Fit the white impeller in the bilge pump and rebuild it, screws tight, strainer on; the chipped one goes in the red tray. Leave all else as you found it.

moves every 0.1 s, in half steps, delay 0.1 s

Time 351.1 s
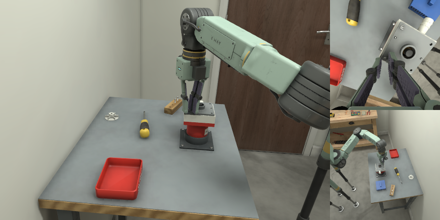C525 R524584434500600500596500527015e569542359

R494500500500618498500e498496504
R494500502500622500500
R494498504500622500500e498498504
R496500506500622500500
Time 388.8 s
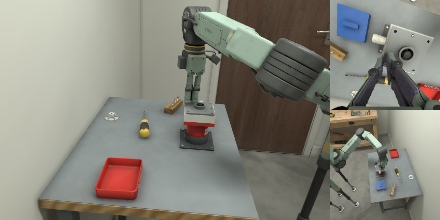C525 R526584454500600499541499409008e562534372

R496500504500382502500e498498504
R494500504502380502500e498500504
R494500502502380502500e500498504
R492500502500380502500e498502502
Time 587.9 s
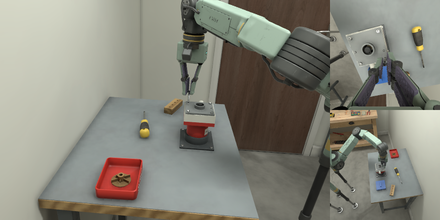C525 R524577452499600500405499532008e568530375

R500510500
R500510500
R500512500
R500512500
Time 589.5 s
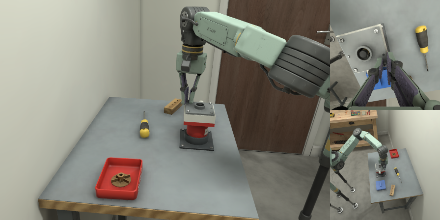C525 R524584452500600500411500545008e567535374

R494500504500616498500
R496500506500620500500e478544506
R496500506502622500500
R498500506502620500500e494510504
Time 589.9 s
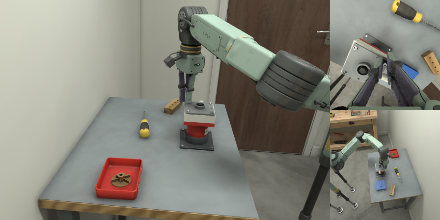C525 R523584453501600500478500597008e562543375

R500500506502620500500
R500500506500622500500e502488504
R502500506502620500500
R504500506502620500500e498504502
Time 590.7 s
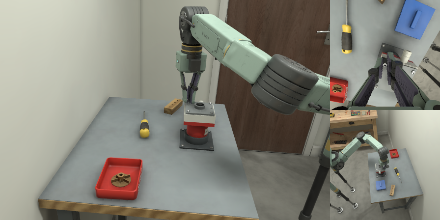C525 R525584455500600500600500503008e562543376

R506500500502622500500e506494494
R506500498500622498500e504496496
R504500496500622500500e504496496
R504500496500620500500e504498494
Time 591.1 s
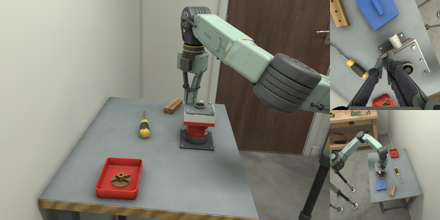C525 R526584455500600500565500424008e563543375

R502500494502622500500e502504496
R502500494502620498500e504498496
R500500494500620498500e502502496
R498500494500612500507e506490496
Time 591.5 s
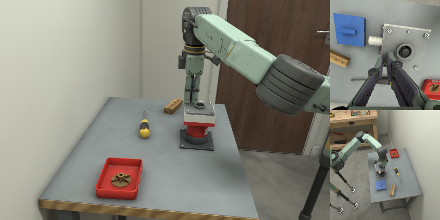C525 R526584453501600500481500402008e564543374

R498500496500568500500
R500500500500528500500
hold
R500500500500492500500
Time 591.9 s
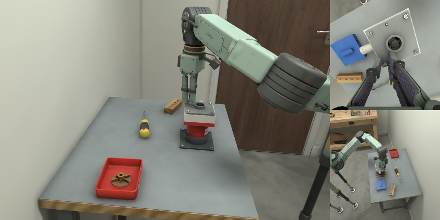C525 R526584453501600500451500413015e564542373

R500496502500450500500
R502494504500406500500e514460504
R502494506500384500500
R500498506498378500500
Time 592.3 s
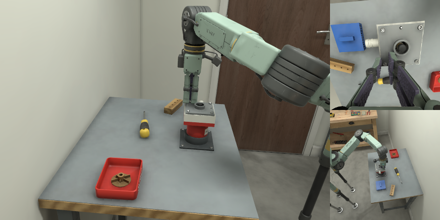C525 R526583454500600500506500400015e566535374

R496500506500378500500e502486508
R496500506500382500500e492510504
R496500504500382500500e494506504
R496500504500380500500e496502504
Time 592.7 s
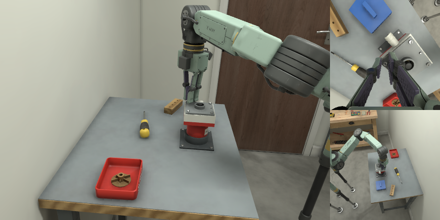C525 R526583455501600500575500433015e566534375

R494502502500378500500e498500504
R494504502500378500500e496504504
R494500500498380500500e500498502
R494496498498378500500e498500502
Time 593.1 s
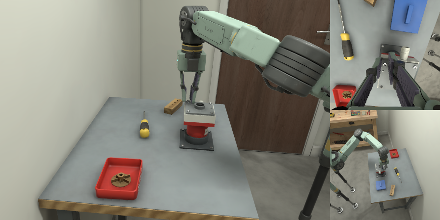C525 R525584456501600500599499517015e566534376

R494498496500380500500e502496500
R494500496500380502500e502502496
R496500494498380500500e502500496
R498500494500378500500e504494498
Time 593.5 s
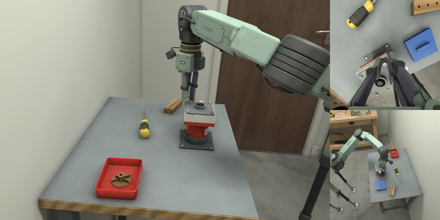C525 R523583454501600500539500592015e566534376

R500500494500380500500e504498496
R502500492498382500500e500508494
R502500494498378500500e502504494
R502500496500380500500e502504494
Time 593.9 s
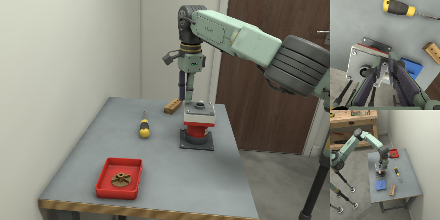C525 R523583453501600500464500593015e566534375

R504500496500380500500e506498494
R504500496500388500500
R504502496498428500500
R502504498500474500500
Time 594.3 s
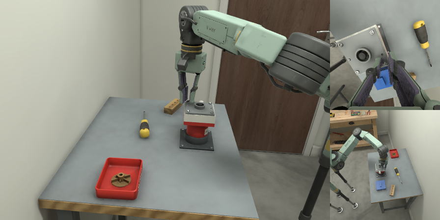C525 R524583452500600500407500537015e568532374

hold
R498502500500500500492
hold
hold
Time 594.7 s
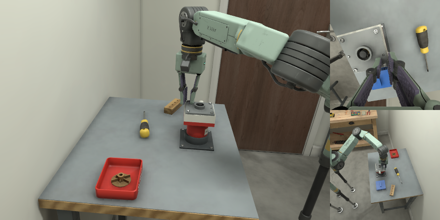C525 R524584452500600500405500532010e569531374

hold
hold
hold
R498500502500550500497
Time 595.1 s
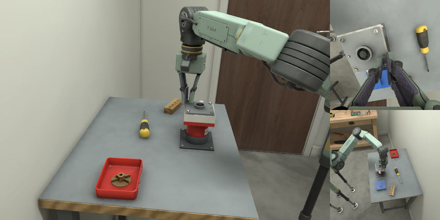C525 R524584452501600500405500532008e569531374

R496500504500598500500e480540498
R496500506500618500500
R496500506502620500500
R498500506502620500500
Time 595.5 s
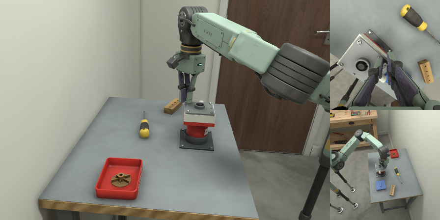C525 R523584453500600499446501584008e565537374

R500500508502622500500
R500500508500620500500e494508506
R502500508500620500500e496504504
R504500506502618500500e500492504
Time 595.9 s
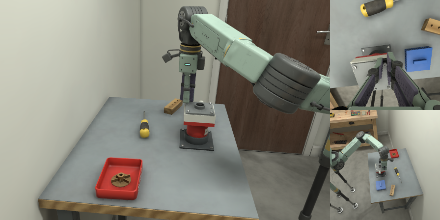C525 R523584454500600499532500595008e562542375

R506500506502620498500
R506500504500620498500e498504502
R508500504500622498500e500498502
R508500502502618500500e500502498
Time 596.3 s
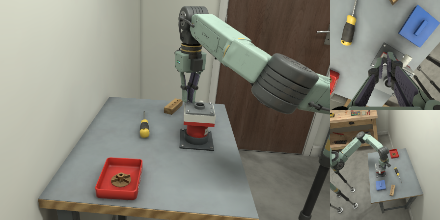C525 R524584455500600500597500524008e562542376

R508500500502620500500e504496496
R508500500500622498500e500504498
R508500498500618498500e504496496
R506500496500622498500e502502494
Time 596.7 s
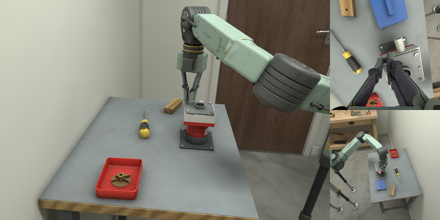C525 R526584455500600500580500440008e563542375

R506500496500620500500e504500494
R504500494500620498500e504502494
R502500494500622498500e506496494
R500500494500620498500e504498494
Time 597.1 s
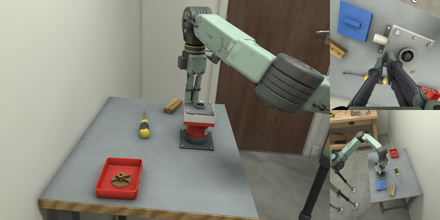C525 R526584454500600500515500401008e563542374

R500500494500614500507
R500500496500570500500
R500500498500526498500
R500502500
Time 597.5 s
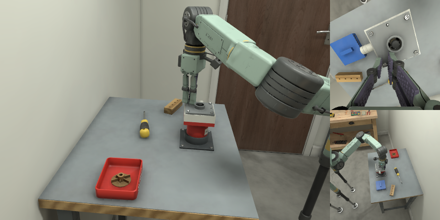C525 R526584453500600500451500413015e563544373

R500500500500490500500
R500496502500450500500
R500494504500406500500
R502496508500384500500
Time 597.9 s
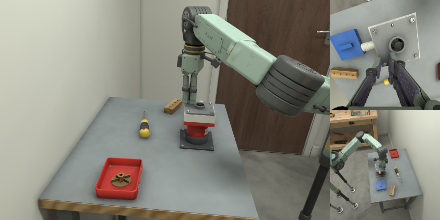C525 R526584453501600500484500401015e564541374

R502496508500378500500
R498500506500378500500e518452506
R496500504500378500500e508476506
R496498504500380500500e500494506
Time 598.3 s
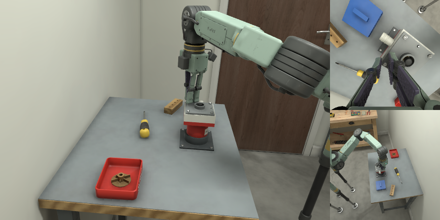C525 R526583455500600500568500426015e567533375

R494500504500382500500e494506504
R494502502498380500500e496500504
R494504502500378500500e494506504
R494502500500378500500
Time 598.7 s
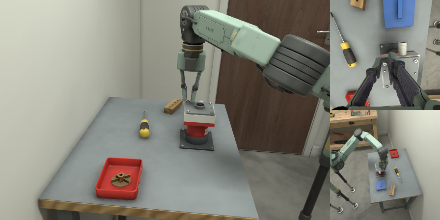C525 R525584455501600500600499495015e566534376

R494498498500382500500e500498502
R494496496498380500500e502496500
R494500496500382500500e498506498
R496500494498378502500e504496496
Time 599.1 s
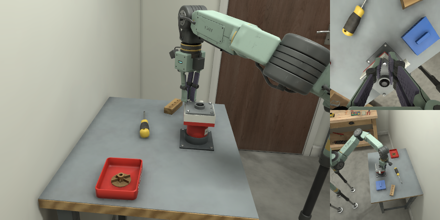C525 R523583455501600500559499581015e566533376

R498500494498378500500e502504494
R500500494500380500500e504496498
R500500494500378500500e502504494
R502500494498382500500e504502492
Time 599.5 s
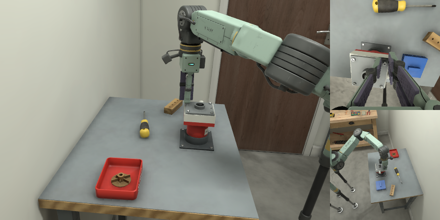C525 R523584454501600500485500599015e567533375

R504500494500380500500e500508494
R504500494500380500500e504498496
R504500496500386500500e500506496
R504502498498428500500
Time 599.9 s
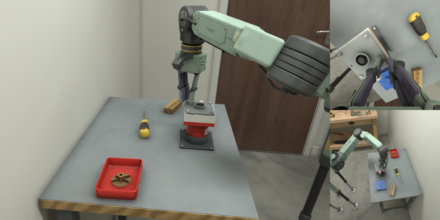C525 R524584452500600500414500551015e567534374

R502504500500476500500
R500504500500496500500
R500502500500500500492
hold
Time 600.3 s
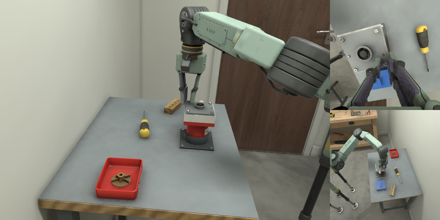C525 R524584452500600500405500532015e567534374

hold
hold
hold
hold
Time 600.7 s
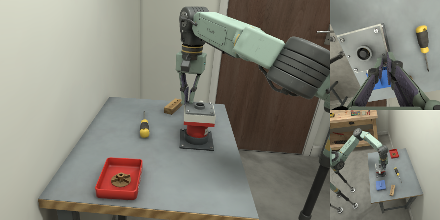C525 R524584452500600500405500532008e567534374

R498500500500550500497e488522502
R496500502500598500500
R496500504500616500500
R496500506500620500500
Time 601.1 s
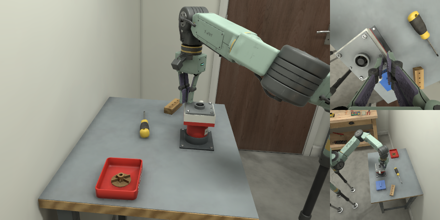C525 R524584453500600500437500578008e564540374

R498500506502622498500e490518506
R498500506502622498500e494510504
R500500506500620500500e498502502
R502500506502618500500e500496502
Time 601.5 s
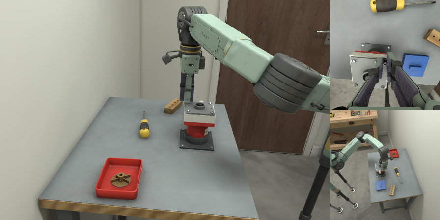C525 R523584454501600500522500598008e563542375

R504500506502618500500
R504500506502622500500e500500500
R506500504500622500500
R506500504500620500500e502494500
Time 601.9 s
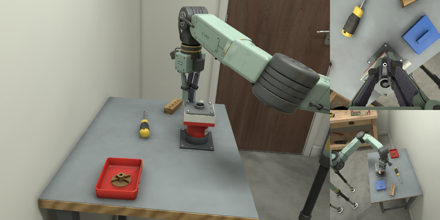C525 R524584455500600500589500545008e562543376

R506500502502622498500e502496498
R506500500502620498500e502502496
R506500498500620500500e502502496
R506500498500620500500e500506496
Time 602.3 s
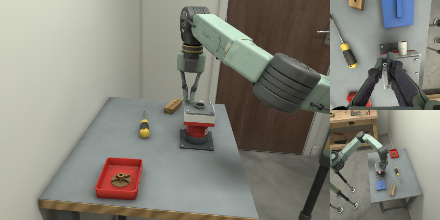C525 R525584455500600500591500459008e563542375

R506500496500620500500e504496496
R504500496500618498500e502502496
R502500494500618498500e504498496
R502502494502622498500e502502496
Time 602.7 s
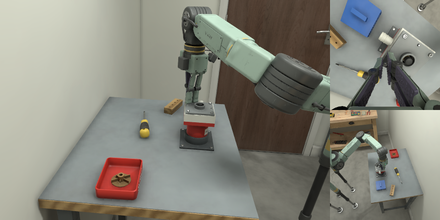C525 R526584454500600500525500403008e563542374

R500502494502618500500e502502496
R498502494500610500507e504498494
R498502496500570500500
R500502500500528500500
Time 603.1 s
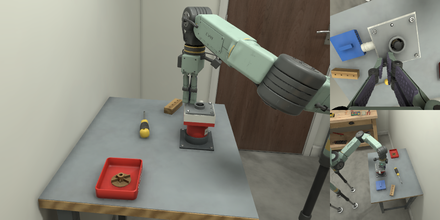C525 R526584453500600500453500412011e564542373

R500502500
R500500500500492500500
R500498502500450500500
R502494504500406500500
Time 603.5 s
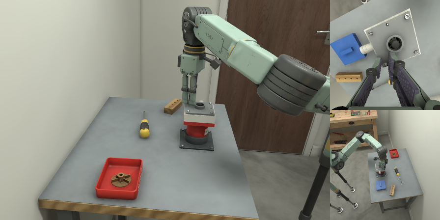C525 R526584453500600500465500406015e564541373

R502494506498384500500e516452506
R500498506500378500500
R498500506500378500500e504482506
R496500506500380500500
